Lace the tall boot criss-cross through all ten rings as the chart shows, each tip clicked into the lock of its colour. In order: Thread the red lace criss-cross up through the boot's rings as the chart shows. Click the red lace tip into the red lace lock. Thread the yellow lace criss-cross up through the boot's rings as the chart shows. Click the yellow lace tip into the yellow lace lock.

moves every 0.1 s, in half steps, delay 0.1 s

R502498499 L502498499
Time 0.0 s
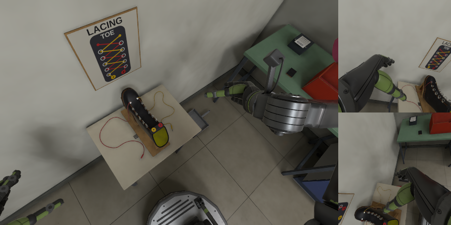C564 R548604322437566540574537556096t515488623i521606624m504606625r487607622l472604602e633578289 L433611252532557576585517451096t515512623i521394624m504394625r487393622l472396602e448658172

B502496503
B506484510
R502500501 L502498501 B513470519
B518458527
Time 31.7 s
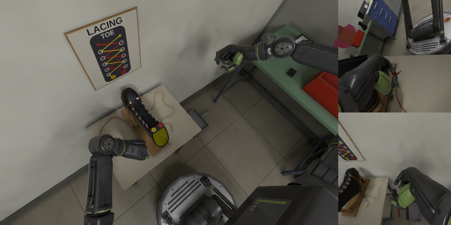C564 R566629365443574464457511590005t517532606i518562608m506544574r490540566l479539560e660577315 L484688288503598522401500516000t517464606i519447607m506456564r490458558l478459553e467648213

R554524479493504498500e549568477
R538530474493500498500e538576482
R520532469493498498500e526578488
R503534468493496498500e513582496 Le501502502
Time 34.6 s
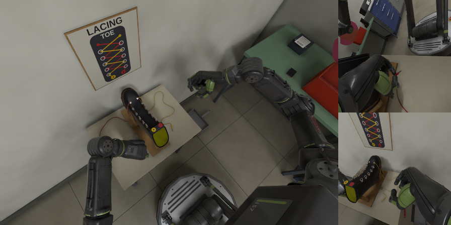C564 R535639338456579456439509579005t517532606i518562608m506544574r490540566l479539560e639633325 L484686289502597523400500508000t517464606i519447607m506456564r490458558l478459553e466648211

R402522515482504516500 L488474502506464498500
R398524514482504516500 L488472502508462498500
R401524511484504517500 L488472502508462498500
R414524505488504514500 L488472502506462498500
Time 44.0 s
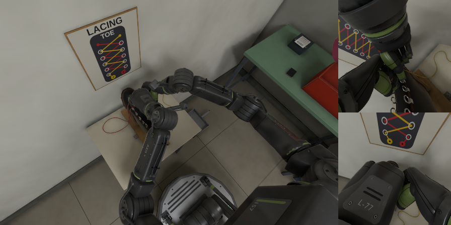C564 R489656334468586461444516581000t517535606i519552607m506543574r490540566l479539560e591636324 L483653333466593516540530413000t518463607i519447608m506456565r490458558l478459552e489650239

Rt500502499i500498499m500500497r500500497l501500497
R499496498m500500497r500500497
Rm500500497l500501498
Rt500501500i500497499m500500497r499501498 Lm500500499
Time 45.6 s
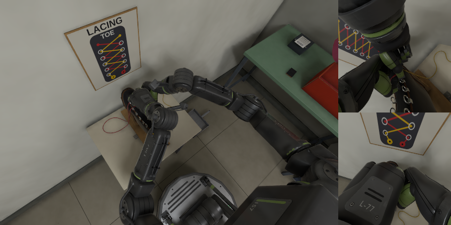C564 R489656334468586461444516581000t517538606i519551608m506544567r490541560l478541554e591636324 L484654333466593516540530413008t518469607i518435607m506456574r490460566l479461559e489650239

R502498499
R504500501 Li500501500
R511502503e510496505 Li500502500
R517502507
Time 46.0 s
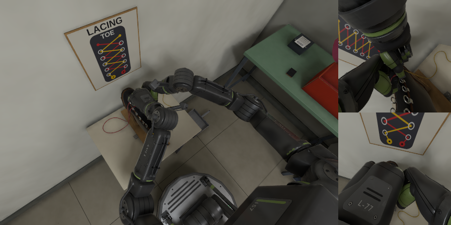C564 R489656335468586461444516581000t517538606i519551607m506543568r490541560l478541554e591636324 L484654333466593516540530413008t518469607i518436608m506456574r490460566l479461559e489650239

R525500513503500497500
R534498515505500496500
R543490518509502495500 Li500501499
R553484524513504494500
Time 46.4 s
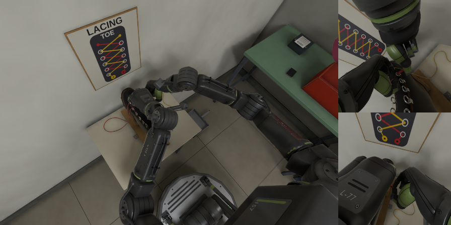C564 R494657338469587462444515581000t517538606i519551607m506543568r490541560l478541554e596636326 L483654333466593516540530413007t518469607i518437608m506456574r490460566l479461559e489650239

R562476527516504491500 L499496498
R567472530516504491500 L499492498
R575470534512504492500 L499486498
R580470536509502495500 L499480496
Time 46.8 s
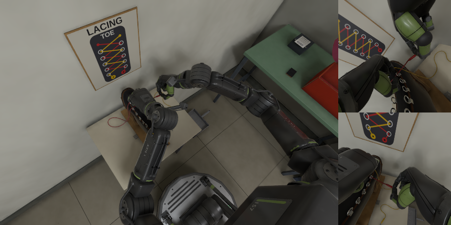C564 R508653344473593473447509584000t517538606i519551607m506543568r490541560l478541554e606633329 L483653333466593516540530413007t518469607i518438608m506456574r490460566l479461559e489650239

R587468541505500496500 L496474493503498497500
R592468543e579476505 L490472488504496493500
R593466545e580472501 L482476482507494488500e483496493
R593466545 L478482475509492481500e471496481
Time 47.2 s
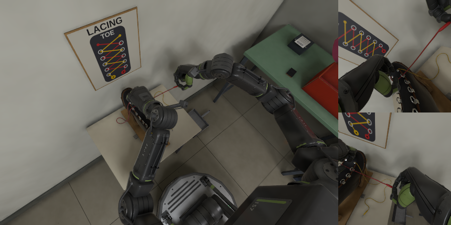C564 R527647354476594478448507585000t517538606i519551607m506543568r490541560l478541554e621629331 L483649332468593517542530414007t518469607i518438608m506456574r490460566l479461559e488649240

R593466545 L472486469513490475500e460494470
R593466545 L469490466514486471500e452492460
R594466547 L466492464515486468500e456496457
R594468547 L468492464515486468500e473508460
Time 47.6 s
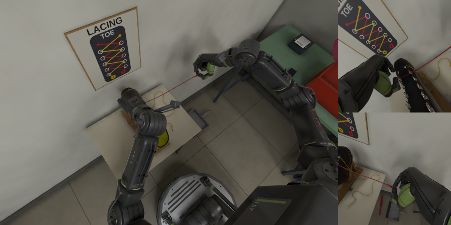C564 R547640364476594477448507585000t517538606i519551607m506543568r490541560l478541554e637624329 L478646327483596523554529421007t518469607i518438608m506456574r490460566l479461559e480648233

R595466546 L468494464515486468500
R595466545 L471494465514486471500
R593468545 L474496470511488476500
R590468544 L481496479509492481500
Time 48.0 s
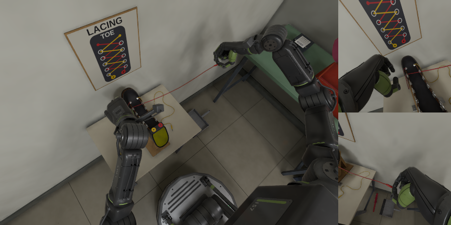C564 R568633375476594477448507585000t517538606i519551607m506543568r490541560l478541554e649618325 L472645320502594534568523430007t518469607i518438608m506456574r490460566l479461559e476651225

R579470539 L487498485505496488500
R566476530 L493498492503498495500
R544482520
R526488511
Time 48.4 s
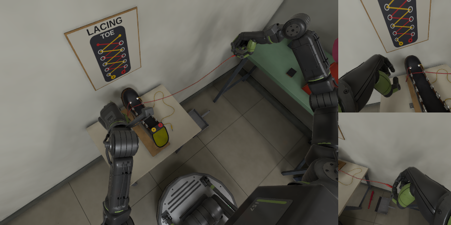C564 R585628383476594477448507585000t517538606i519551607m506543568r490541560l478541554e655614323 L469645317510592538572519434007t518469607i518438608m506456574r490460566l479461559e476653222

R511494503
hold
hold
hold
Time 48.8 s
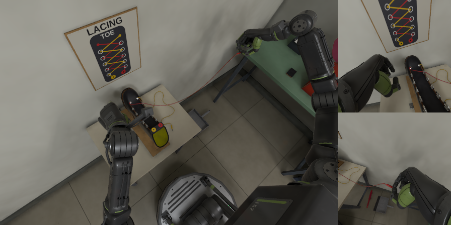C564 R588627385476594477448507585000t517538606i519551607m506543568r490541560l478541554e655614323 L469645317510592538572519434007t518469607i518438608m506456574r490460566l479461559e476653222

hold
hold
R497496497
hold
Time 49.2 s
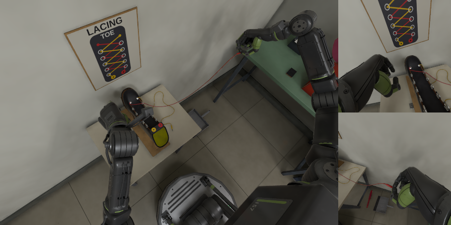C564 R588627385476594477448507585000t517538606i519551607m506543568r490541560l478541554e655614323 L469645317510592538572519434007t518469607i518438608m506456574r490460566l479461559e476653222

hold
hold
hold
hold
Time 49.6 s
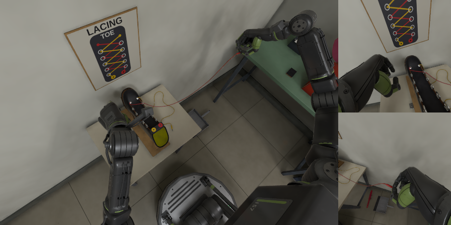C564 R588627385476594477448507585000t517538606i519551607m506543568r490541560l478541554e655614323 L469645317510592538572519434007t518469607i518438608m506456574r490460566l479461559e476653222

hold
Lt500501501i500498503
Lt500507509i498490511
Lt501519516i497474517
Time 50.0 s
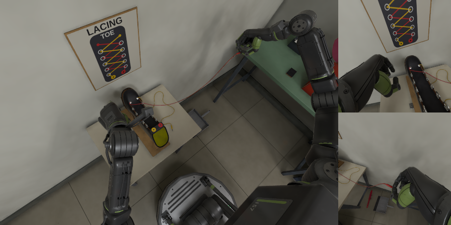C564 R588627385476594477448507585000t517538606i519551607m506543568r490541560l478541554e655614323 L469645317510592538572519434007t518469607i518437608m506456574r490460566l479461559e476653222

Lt499535515i498466513
Lt498535508i500472505
Lt498525501
Lt498511498i500492498
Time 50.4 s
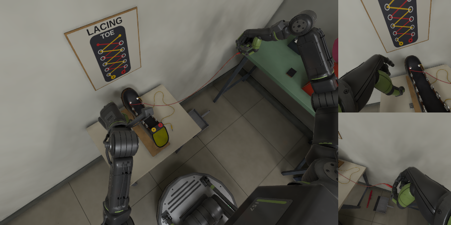C564 R588627385476594477448507585000t517538606i519551607m506543568r490541560l478541554e655614323 L469645317510592538572519434057t517501625i515402625m506456574r490460566l479461559e476653222

hold
Li500497499
R497498497 Lt500490501i500509502
R488500493 Lt500483502i500518502
